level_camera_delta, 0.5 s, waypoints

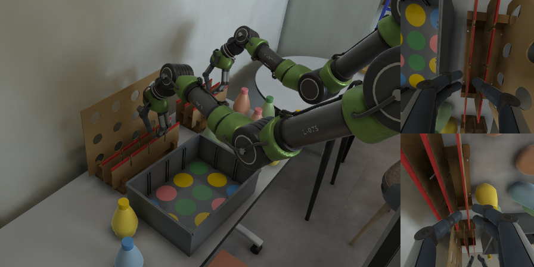R 107 736 1232, -22 93 -30, 81 0 -59, 17, tips 0 -18 145, 12 17 147, -12 17 147. L -93 733 935, -4 100 -6, -81 0 59, 17, tips 0 18 145, 12 -16 146, -12 -16 146. Base. Camera 898, 5 62 79, 100 -8 0

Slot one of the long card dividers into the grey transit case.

R500501500500500500501t500500500i500500500m500500500 L498536505500500500499t500499500i500501500m500501500 B500500500
